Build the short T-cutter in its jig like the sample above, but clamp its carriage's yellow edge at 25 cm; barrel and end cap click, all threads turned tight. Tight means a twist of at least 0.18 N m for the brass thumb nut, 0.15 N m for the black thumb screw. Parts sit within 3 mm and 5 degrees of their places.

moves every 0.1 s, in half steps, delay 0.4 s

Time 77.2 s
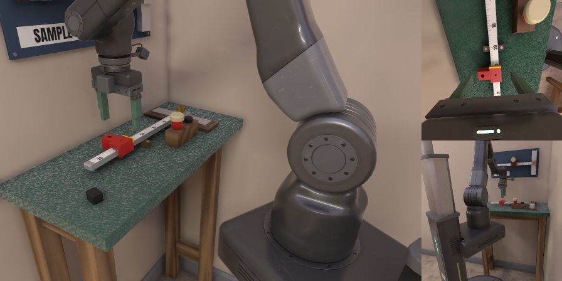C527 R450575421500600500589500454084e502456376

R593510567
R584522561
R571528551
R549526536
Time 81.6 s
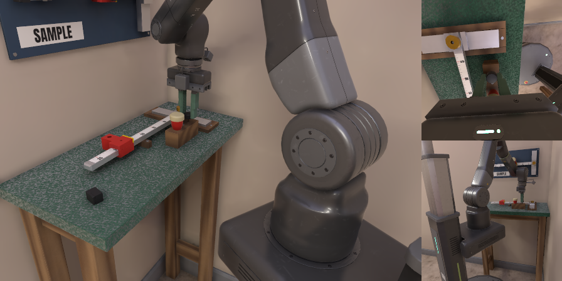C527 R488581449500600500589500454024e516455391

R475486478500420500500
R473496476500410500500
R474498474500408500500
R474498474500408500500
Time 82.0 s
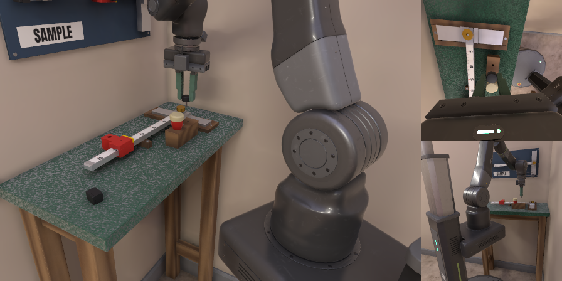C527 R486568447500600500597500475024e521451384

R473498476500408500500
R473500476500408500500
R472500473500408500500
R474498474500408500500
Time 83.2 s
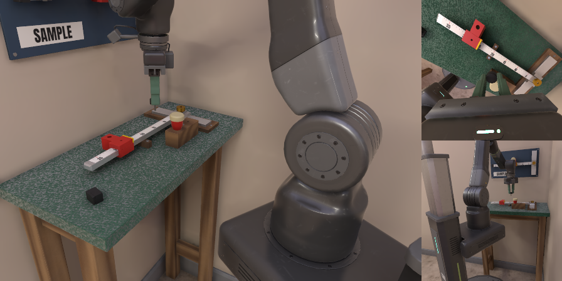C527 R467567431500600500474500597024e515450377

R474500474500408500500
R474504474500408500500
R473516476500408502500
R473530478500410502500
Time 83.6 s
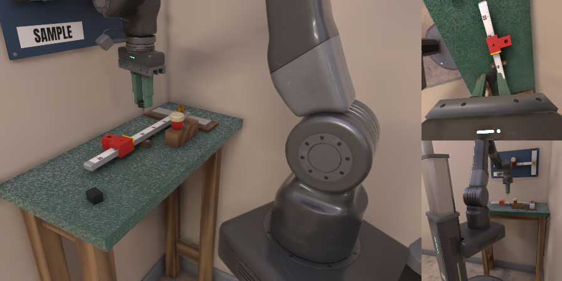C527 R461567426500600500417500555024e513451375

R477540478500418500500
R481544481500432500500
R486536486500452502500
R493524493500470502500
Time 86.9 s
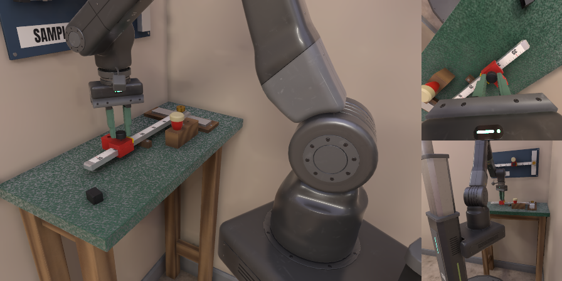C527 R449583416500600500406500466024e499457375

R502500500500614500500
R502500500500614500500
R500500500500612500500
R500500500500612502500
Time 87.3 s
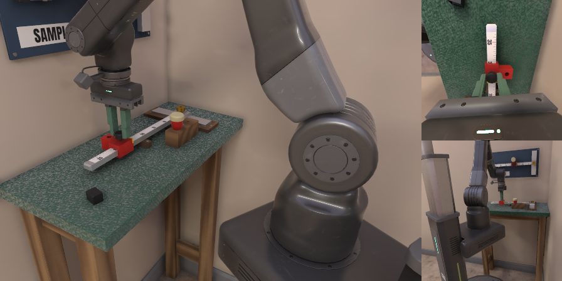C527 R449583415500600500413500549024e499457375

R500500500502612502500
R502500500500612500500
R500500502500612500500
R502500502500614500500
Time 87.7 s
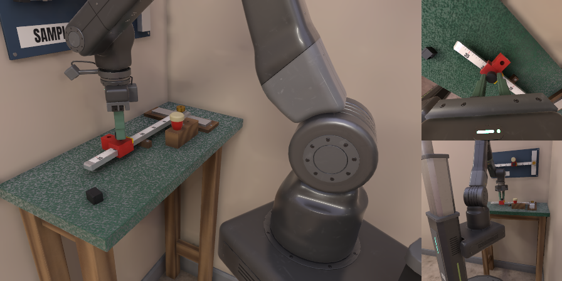C527 R450583415501600500481501598024e499457375

R500500500502614502500
R500500500502612502500
R500500500500612500500
R502500500500612500500
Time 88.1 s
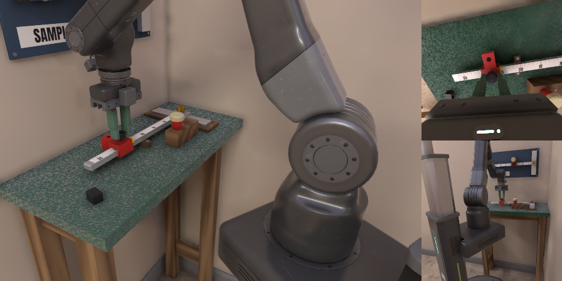C527 R450583415501600500562500578024e499457375

R502500500502612500500
R502500500502612500500
R502500500500612500500
R502500500500614502500
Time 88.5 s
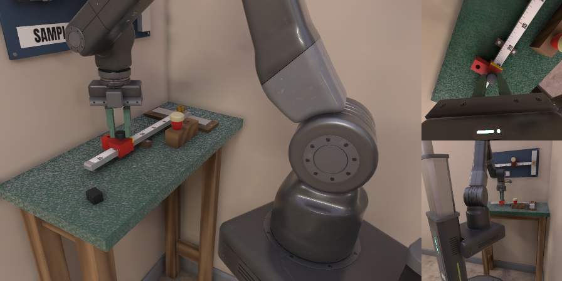C527 R449583415500600500600500503024e499457375

R502500500500614500500
R502500500500612500500
R502500498500604500500
R504500499500564500500
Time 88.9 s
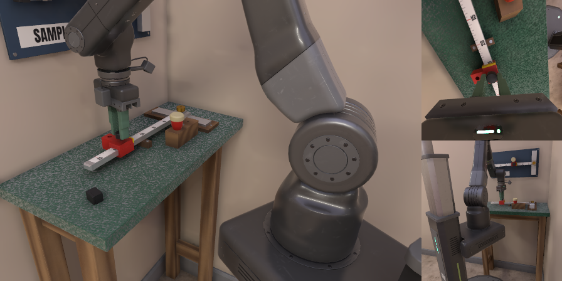C527 R449583415500600500567500426024e499457375

R502500498500522500500
hold
hold
R502500498500500500510
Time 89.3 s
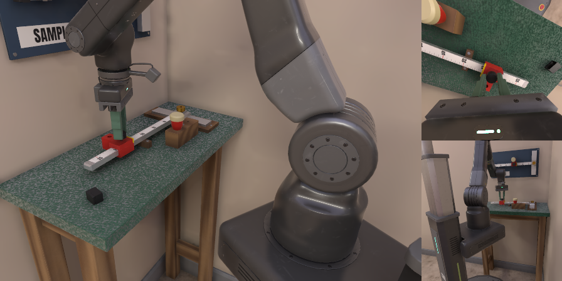C527 R449583416500600500489500401024e499457375

hold
hold
hold
R502498500500492500500
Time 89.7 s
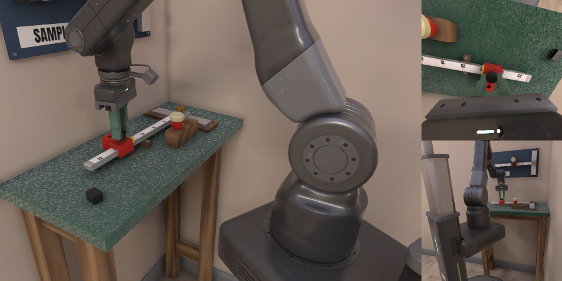C527 R449583416500600500480500402024e499457375

R502498500500450500500
R502498500500406500500
R502498498500386500500
R502498498500384500500
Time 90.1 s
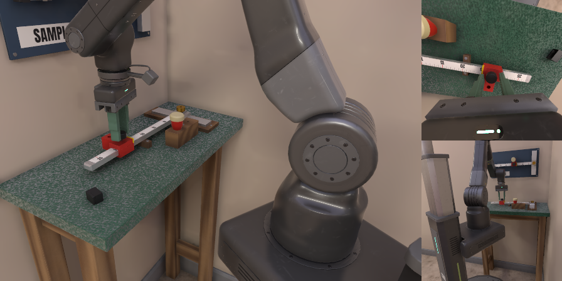C527 R449583415500600500481500402034e499457375

R502498500500384502500
R502498500500384502500
R504498501500384500500
R502500498500382500500
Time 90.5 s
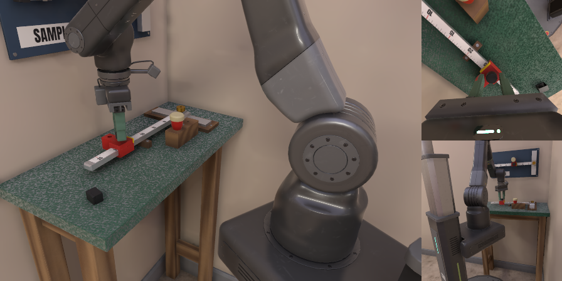C527 R449583415500600500549500413034e499457375

R502500498500382500500
R502498500500384500500
R502498500500384500500
R502498498500384500500
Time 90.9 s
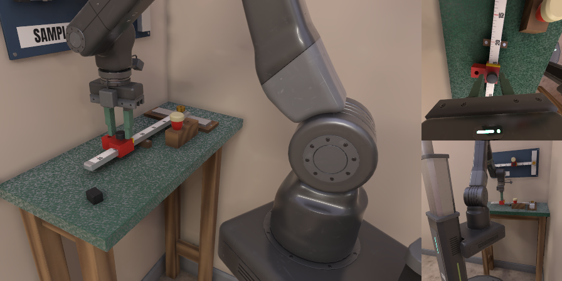C527 R449583416500600500599500483034e499457375

R502498498500384500500
R502498500500382500500
R502500500500382500500
R502500498500384500500
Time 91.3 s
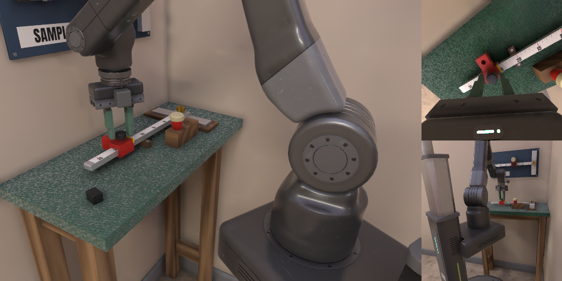C527 R449583416500600500574500567034e499457375

R502498498500384500500
R502498500500384500500
R502498500500384502500
R502498500500382502500
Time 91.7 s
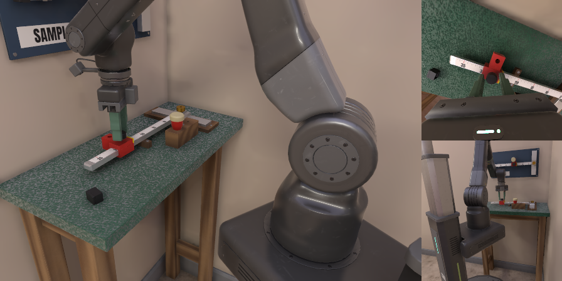C527 R449583415500600499494501600034e499457375

R502498498502382500500
R502500498502384500500
R502500498500384500500
R504498501500384500500
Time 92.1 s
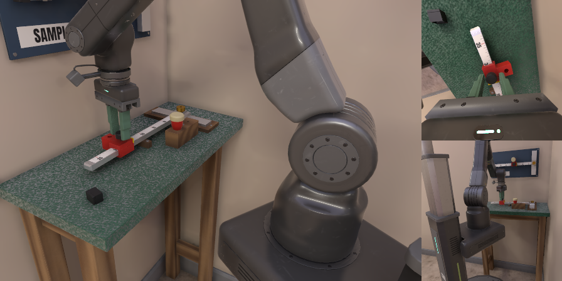C527 R449583415500600499418501558034e499457375

R502498500500384500500
R502498500500392500479
R502498500500432500500
hold
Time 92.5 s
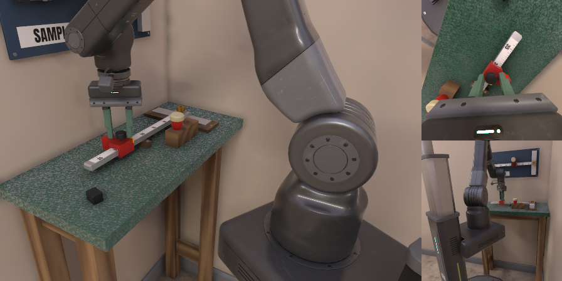C527 R449583415500600500404501472034e499457375

hold
hold
hold
R502500498500508500500
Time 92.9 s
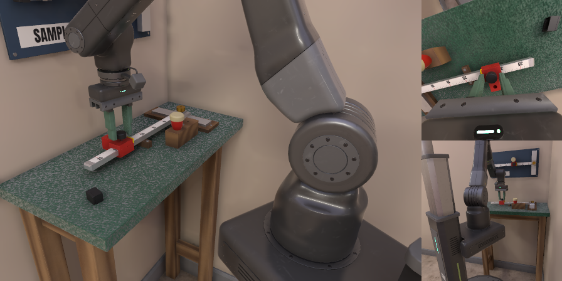C527 R449583416500600500439501420034e499457375

R502500498500550500500
R502500498500594500500
R502500498500612500500
R502500498500616500500
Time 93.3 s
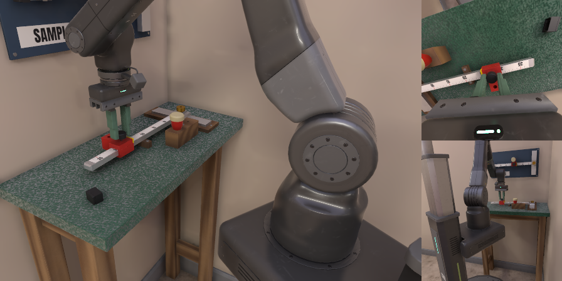C527 R449583416500600500439501421024e499457375

R502500498500616502500
R502500500500616502500
R502500500500618500500
R500500500500618500500
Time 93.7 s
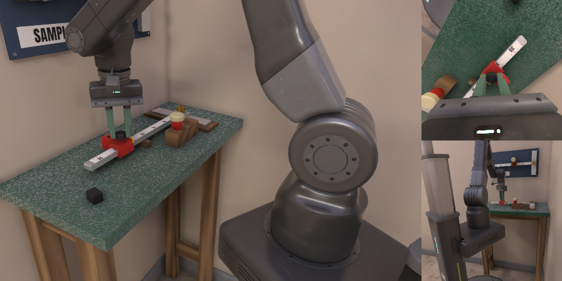C527 R449583415501600500402501479024e499457375

R500500500500616500500
R500500500500616500500
R502500500502616500500
R502500500502616500500
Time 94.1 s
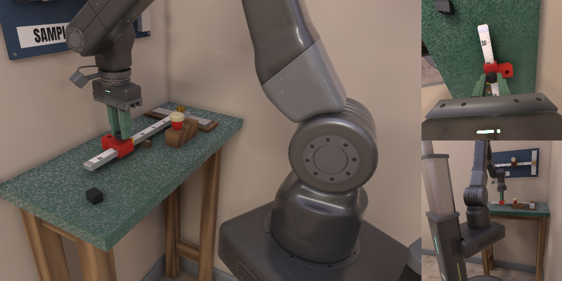C527 R450583415500600500423501564024e499457375

R502500500500618500500
R502500500500618500500
R502500500502616500500
R502500500502616500500
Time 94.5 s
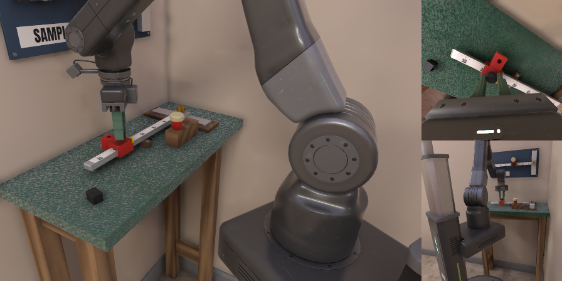C527 R449583415500600500501500600024e499457375

R502500500500616500500
R502500500500618500500
R502500500502618500500
R502500500502616500500
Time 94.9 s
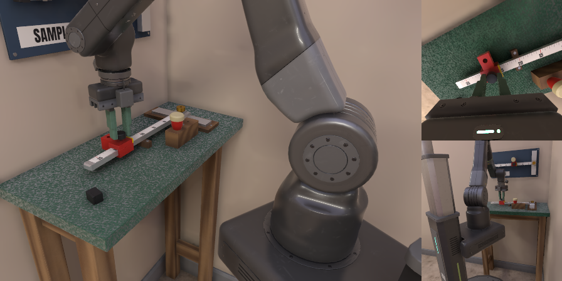C527 R449583415500600500579500561024e499457375

R502500500500616500500
R502500500500616500500
R502500500500616500500
R504500501500618500500
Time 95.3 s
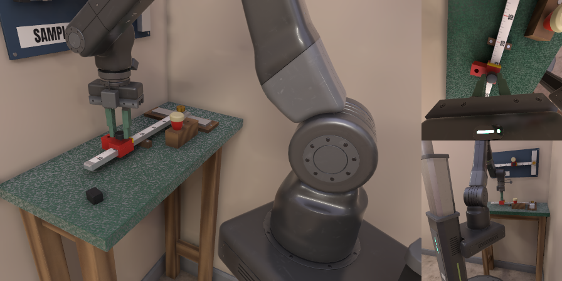C527 R449583415500600500597500476024e499457375

R504500501500618500500
R502500500500608500500
R502500500500566500500
R502500498500524500500
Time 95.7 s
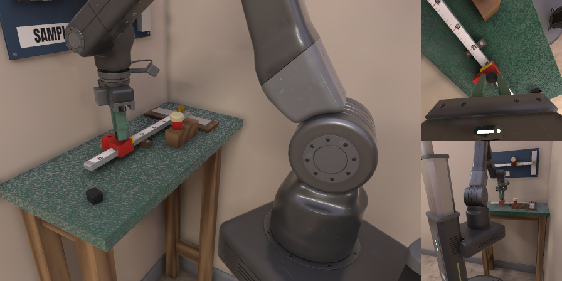C527 R449583415500600500542500409024e499457375

hold
hold
R502498498500498500510
hold
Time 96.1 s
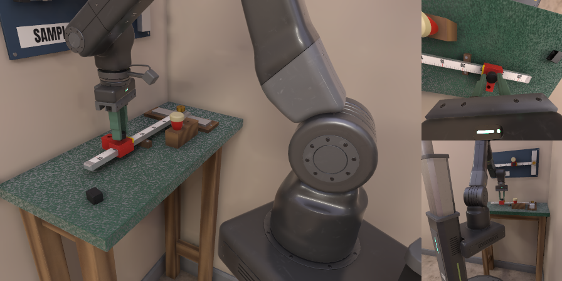C527 R449583416500600500480500402024e499457375

hold
hold
R502500500500492500500
R502500500500450500500
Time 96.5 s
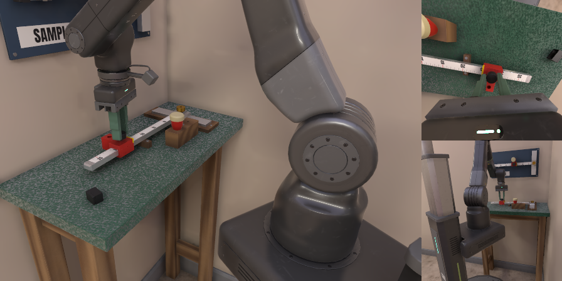C527 R449583415500600501480501402024e499457375

R502498500500406500500
R502498500500388500500
R502498498500384500500
R502498498498384500500
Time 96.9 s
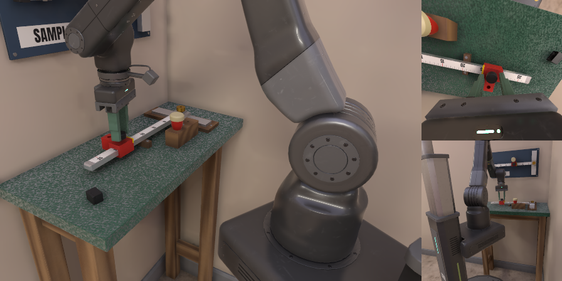C527 R449583415500600500488500401034e498457375

R502498500498384500500
R504500501500384500500
R502500498500382502500
R502498498500382500500
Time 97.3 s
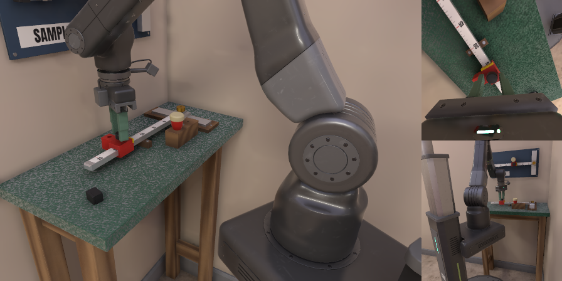C527 R449583415500600501567500426034e499457375

R502498500500384500500
R502498500500384500500
R502498500500384500500
R502498498500384500500
